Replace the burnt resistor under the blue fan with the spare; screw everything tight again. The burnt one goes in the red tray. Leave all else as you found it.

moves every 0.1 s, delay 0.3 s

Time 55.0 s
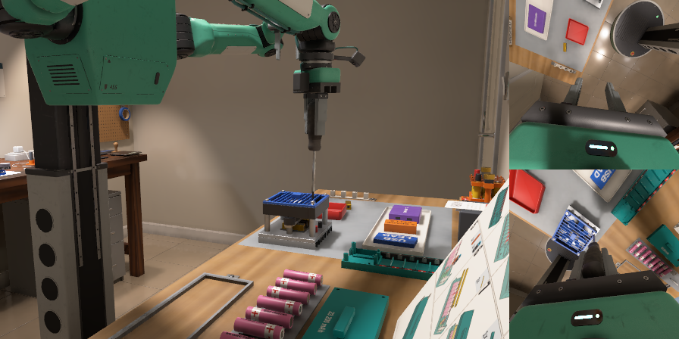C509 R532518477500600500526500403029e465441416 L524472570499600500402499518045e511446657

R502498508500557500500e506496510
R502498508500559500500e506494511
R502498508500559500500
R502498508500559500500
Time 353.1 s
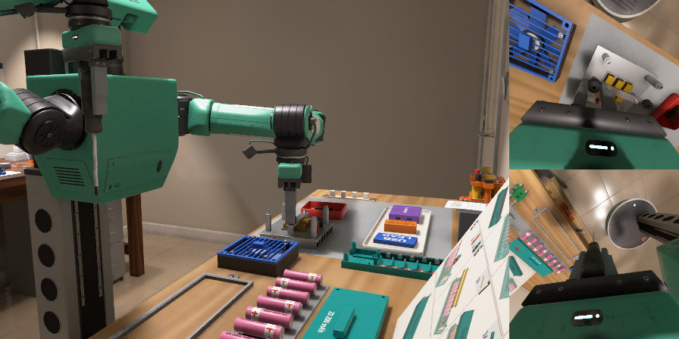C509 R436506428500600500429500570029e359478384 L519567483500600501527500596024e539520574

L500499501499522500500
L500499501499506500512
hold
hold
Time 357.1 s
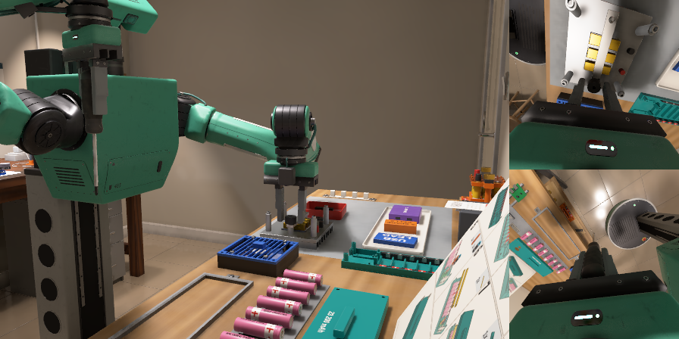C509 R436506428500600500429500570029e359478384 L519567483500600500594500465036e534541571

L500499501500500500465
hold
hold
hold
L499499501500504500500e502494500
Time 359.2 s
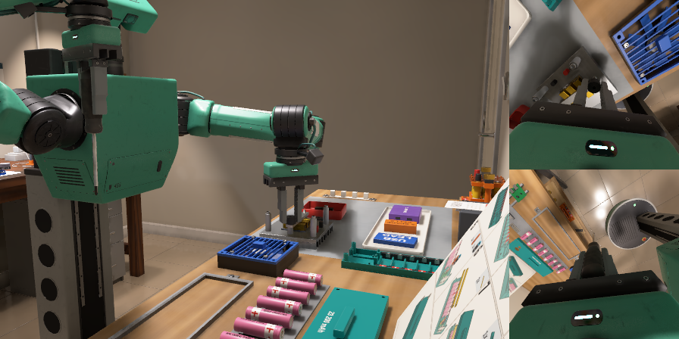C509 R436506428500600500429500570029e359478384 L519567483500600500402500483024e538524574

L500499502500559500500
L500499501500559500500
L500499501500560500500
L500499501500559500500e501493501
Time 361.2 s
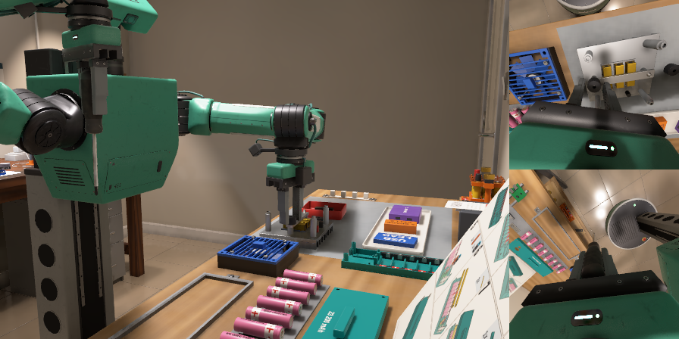C509 R436506428500600500429500570029e359478384 L519567483500600501553500585035e539519574

L500499501500441500500
L500499501500441500500
L499499502500441500500
L499499501500440500500e499505498
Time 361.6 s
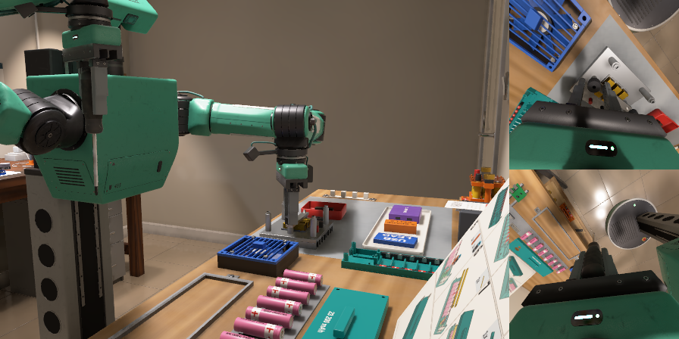C509 R436506428500600500429500570029e359478384 L519567483500600500477500597035e539520574

L500499501500440500500
L500500501500441500500
L499500502500441500500e499504498
L499499502500441500500
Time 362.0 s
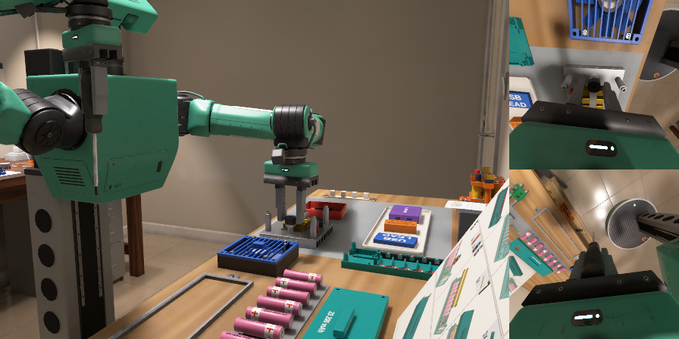C509 R436506428500600500429500570029e359478384 L519567483500600500410500543035e538522574

L500499501500440500500
L500499501500440500500e499506498
L500499501500441500500
L499499501499441500500
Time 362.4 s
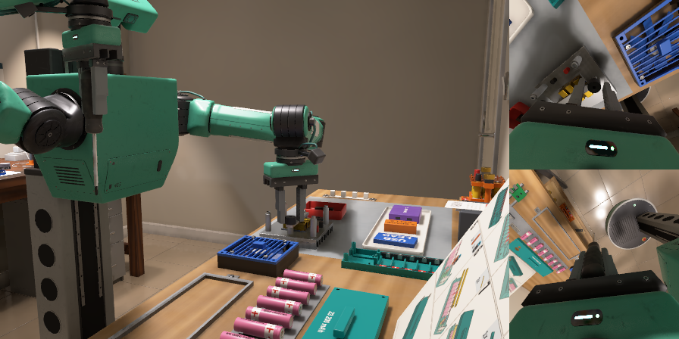C509 R436506428500600500429500570029e359477384 L519567483500600500410500456035e538524574

L499500502499441500500e499506500
L499500502500440500500
L500499501500440500500
L500499501500443500500
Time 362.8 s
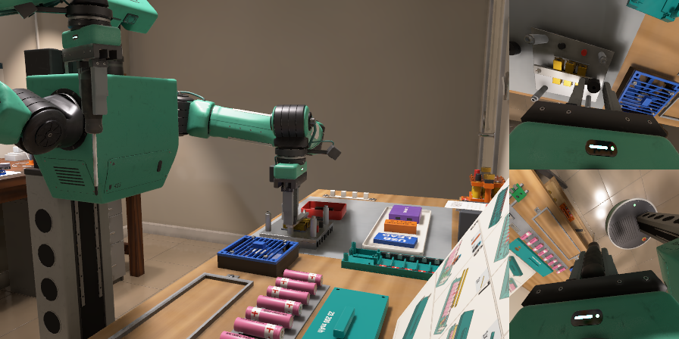C509 R436506428500600500429500570029e359478384 L519567483500600500478500402035e537527573

L500499501500456500500e499504499
L499499501499469500500
L499499501499475500500
L499499501500477500500
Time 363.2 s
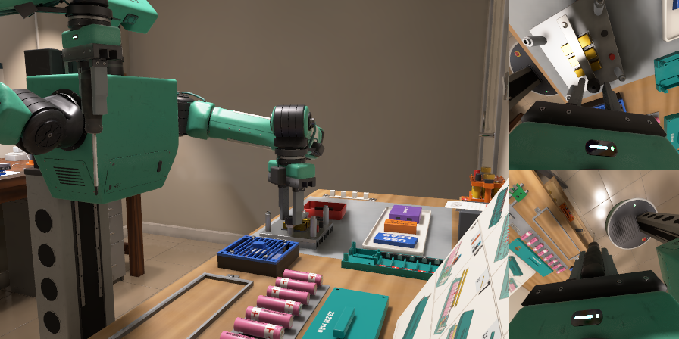C509 R436506428500600500429500570029e359478384 L519567483500600501568500427035e537531573

L499499501500479500500e492526493
L499500502500487500500e491530493
L500501502500495500465
hold
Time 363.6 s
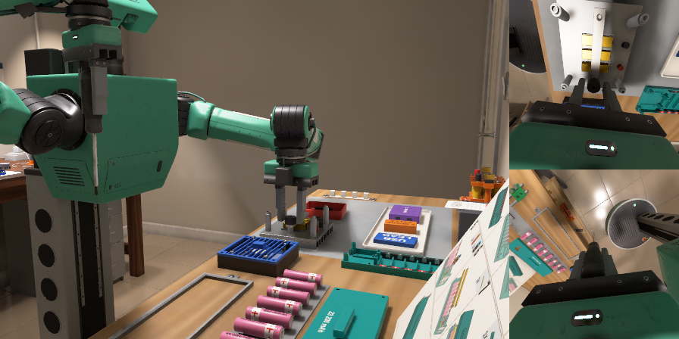C509 R436506428500600500429500570029e359478384 L519567483500600500589500454035e536532573

hold
hold
hold
hold
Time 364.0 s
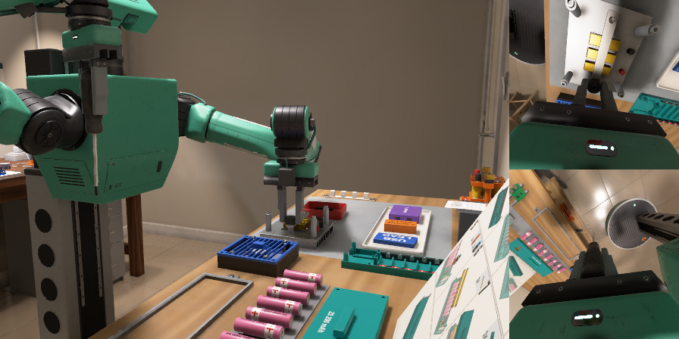C509 R436506428500600500429500570029e359478384 L519567483500600500594500465024e534539571

L499498501500525500500e508472504
L499498501500550500500e511462508
L500499502500559500500
L499499502500559500500
L499499502500559500500e502490501
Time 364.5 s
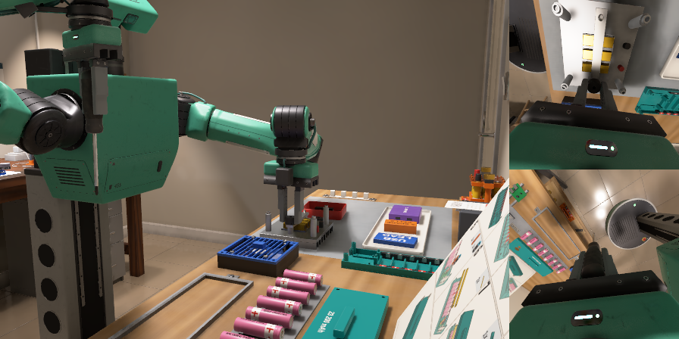C509 R436506428500600500429500570029e359478384 L519567483500600500575500434024e537531573

L499499502500559500500
L499499502500559500500
L499499502499560500500
L500499502499560500500
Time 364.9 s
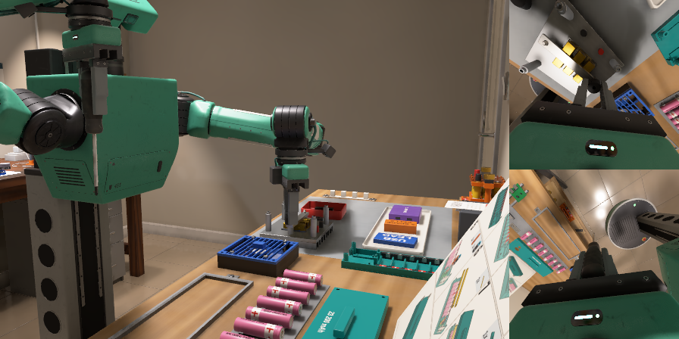C509 R436506428500600500429500570029e359478384 L519567483500600500496500400024e538527573

L500499501499560500500e501493500
L500499501499559500500
L500499501499559500500
L500499501499559500500
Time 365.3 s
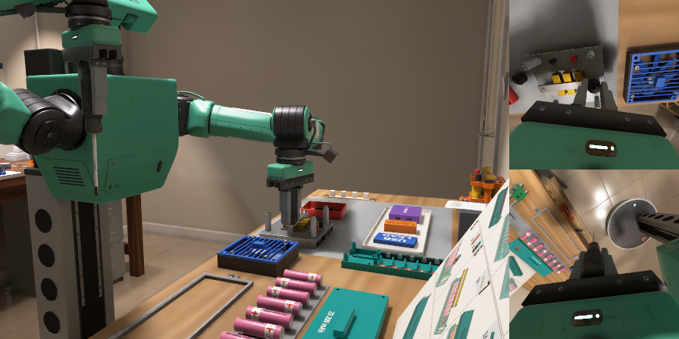C509 R436506428500600500429500570029e359478384 L519567483500600500419500442024e538524574

L500499502499559500500e501494502
L500499502499559500500
L500499502500560500500
L500499501500560500500
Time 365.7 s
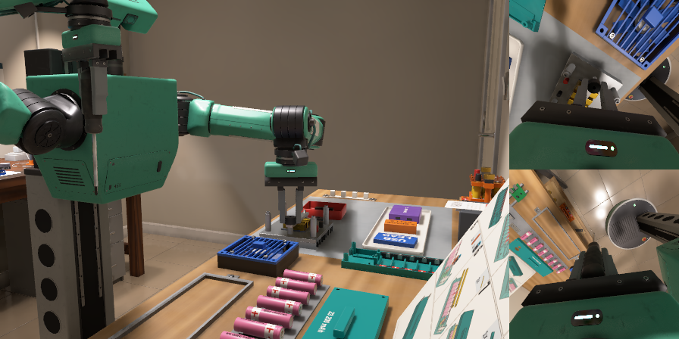C509 R436506428500600500429500570029e359478384 L519567483500600500404500527024e538522574

L500499501500559500500
L500499501500559500500e501493501
L500499501500559500500
L501499501500559500500
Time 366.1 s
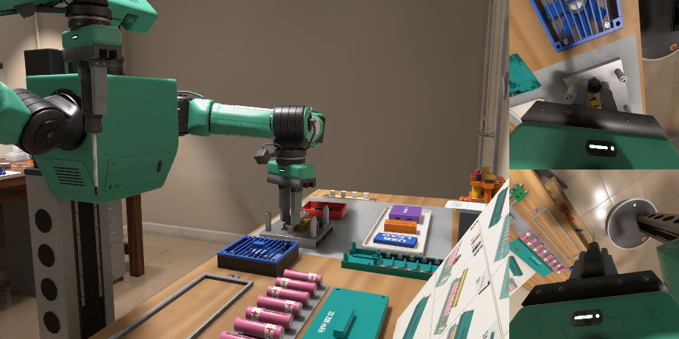C509 R436506428500600500429500570029e359478384 L519567483500600500451500587024e538521574

L501499501500558500500
L500499501499551500500
L500500501499543500500
L500500501499533500500e500497499
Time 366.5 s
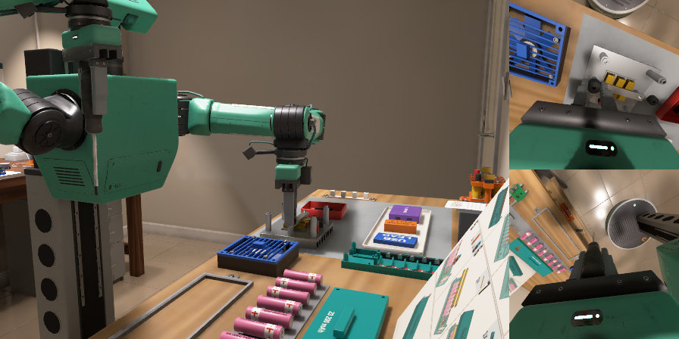C509 R436506428500600500429500570029e359478384 L519568483500600501547500589024e539519574

L499500501500523499500
L499500502500513499500
hold
hold
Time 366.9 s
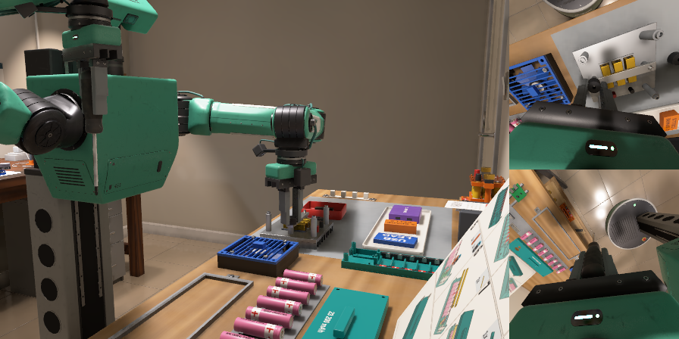C509 R436506428500600500429500570029e359478384 L519568483500600500584500555023e539518574

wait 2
L499499501500507500500
L499499501500513500500
L500499501500510500500
L500499501
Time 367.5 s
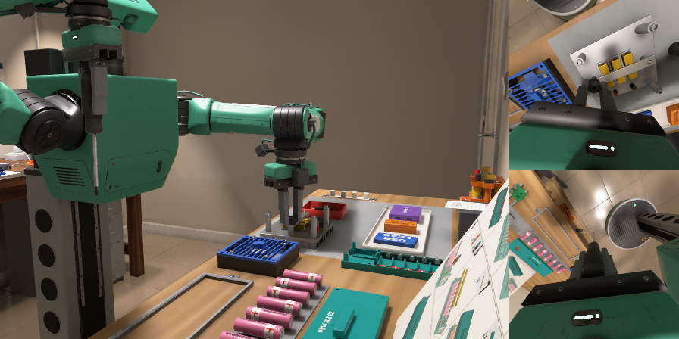C509 R436506428500600500429500570029e359478384 L519568483500600500585500552022e539518574

hold
hold
hold
L500499501500501500514
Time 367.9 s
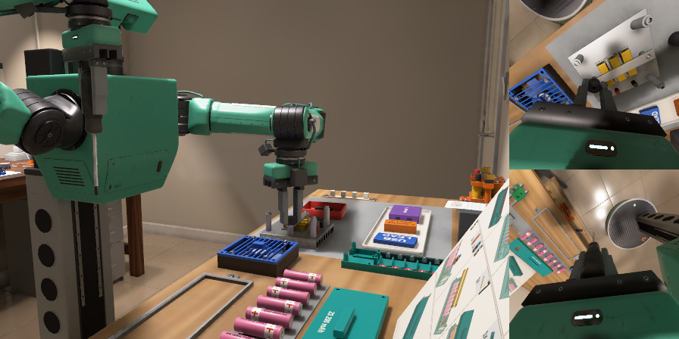C509 R436506428500600500429500570029e359478384 L519568483500600500591500542022e539518574

hold
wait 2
L499492502
L499480502500499500500
L502473506500490500500
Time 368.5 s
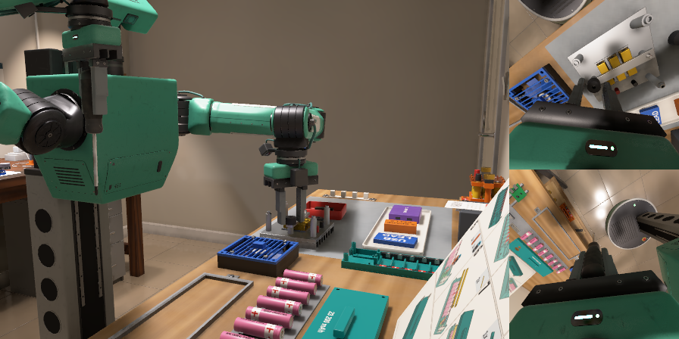C509 R436506428500600500429500570029e359478384 L519568483500600500591500541036e539518574

L506473512500476500500
L509481518500463500500e502490516
L511490523500454500500e502493522
L512496525500450500500e502497525
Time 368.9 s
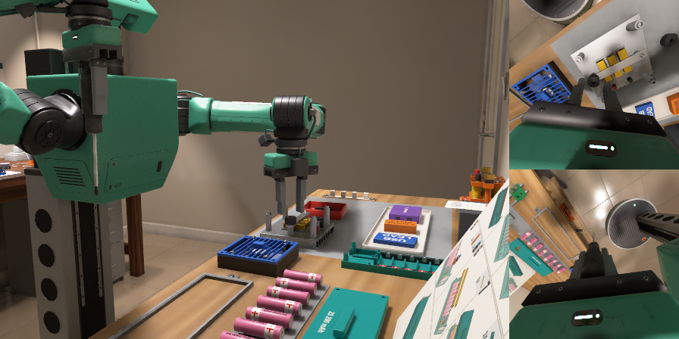C509 R436506428500600500429500570029e359478384 L519561484500600500588499547036e539514575

L513499526500448501500
L513499525500447500500
L513499525500447500500
L512499525500448500500
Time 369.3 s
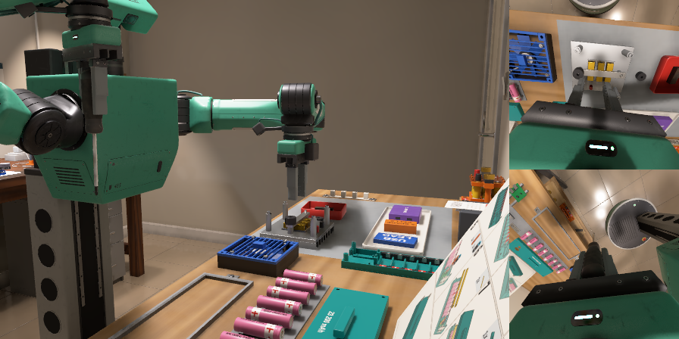C509 R436506428500600500429500570029e359478384 L524556493500600500542500591036e540511584

L513499525500447500500e498498526
L513500526500447500500
L513500526500447500500
L512500525500448500500
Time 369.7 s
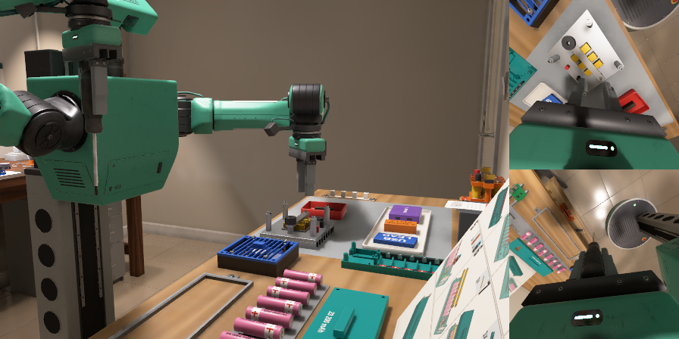C509 R436506428500600500429500570029e359478384 L530555503500600500465500594036e540512595

L512501524500449500500e496499522
L511509522500453501500
L509520519500460501500
L506528513500474500500
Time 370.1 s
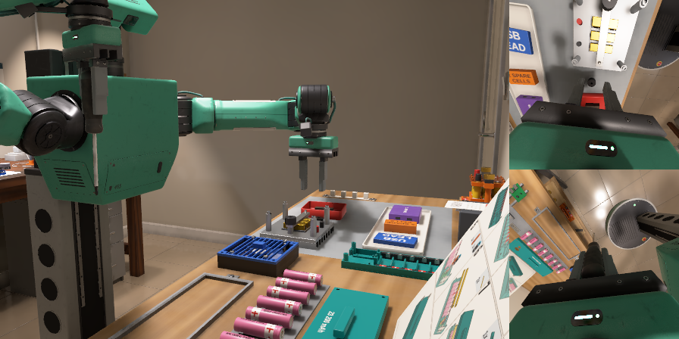C509 R436506428500600500429500570029e359478384 L536556515500600500405500531036e537512609

L503531506500488500500
L500524502
hold
L499501501
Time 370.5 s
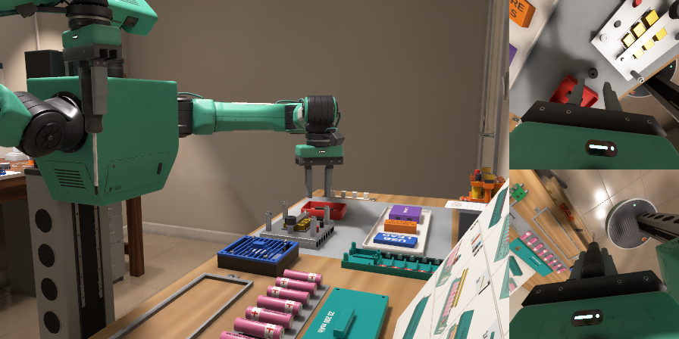C509 R436506428500600500429500570029e359478384 L540564522500600500402500483036e536516615

hold
hold
hold
hold
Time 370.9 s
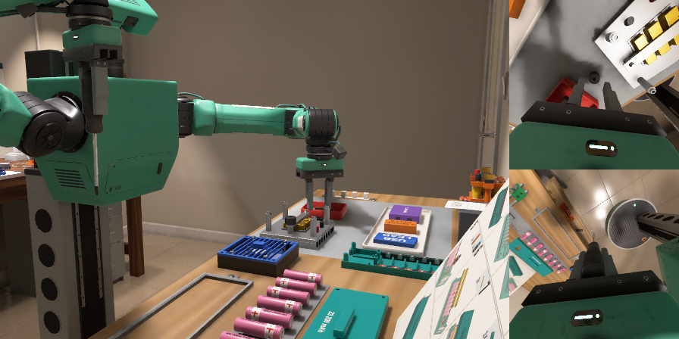C509 R436506428500600500429500570029e359478384 L540570522500600500402500480036e535519615

L499499500
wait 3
L499507500
L499515500
L499519500
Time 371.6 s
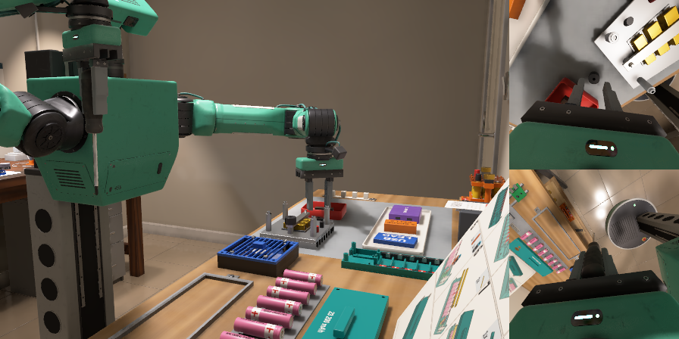C509 R436506428500600500429500570029e359478384 L540570522500600500402500480036e536519615

L500517501
L500509501
L499502501500500499500
hold
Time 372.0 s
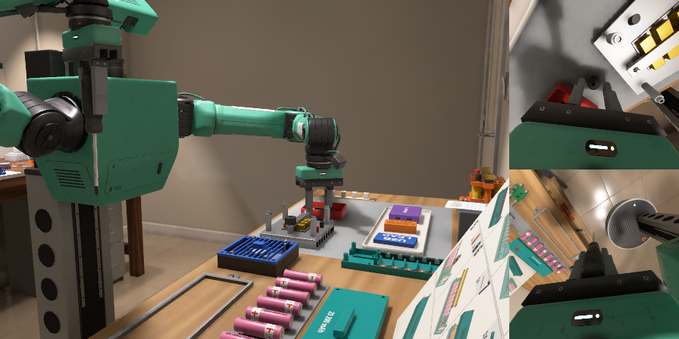C509 R436506428500600500429500570029e359478384 L540576522499600500402499480036e535521615

L499499501500500500464
hold
hold
hold
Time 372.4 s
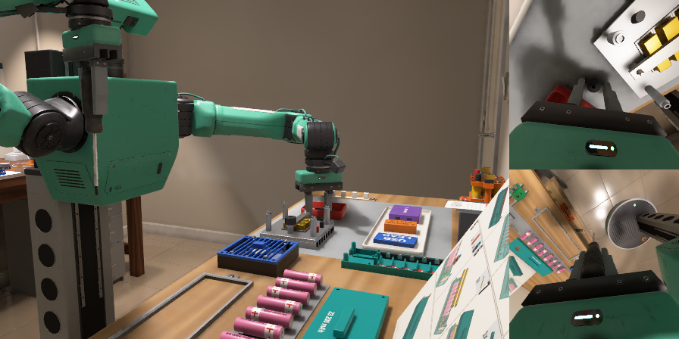C509 R436506428500600500429500570029e359478384 L540578522500600500402500480035e535522615

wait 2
L500485500
L499469500500499500500
L498455499500495500500
L496450496500489500500e504476492
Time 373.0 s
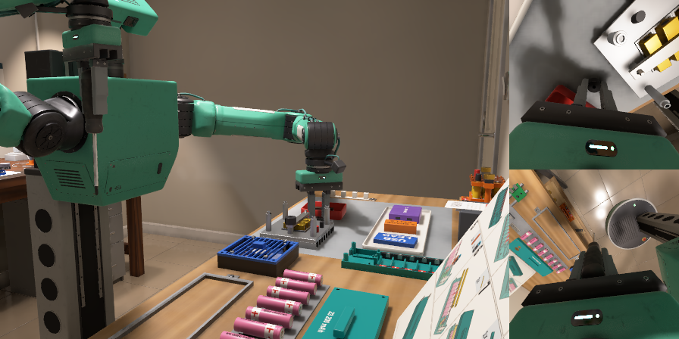C509 R436506428500600500429500570029e359478384 L540577522500600500402500480023e535522615

Re501499500 L492462490500474500500
L488479484500459500500e505489481
L487491481500451500500
L486499481500449501500
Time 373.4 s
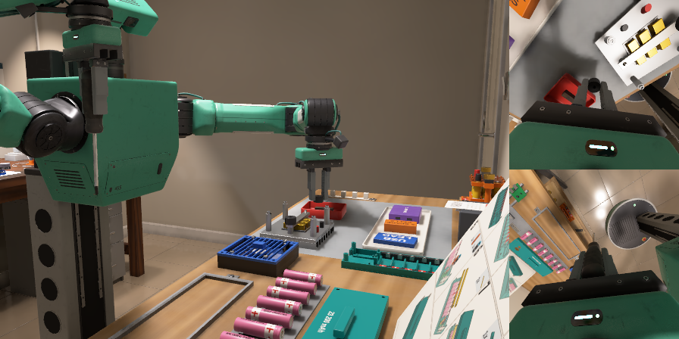C509 R436506428500600500429500570029e359479384 L539559520500600500406500467023e537512612

L487500482499453501500
L488501484499459500500
L491503489500470500500
L494505493500479500500
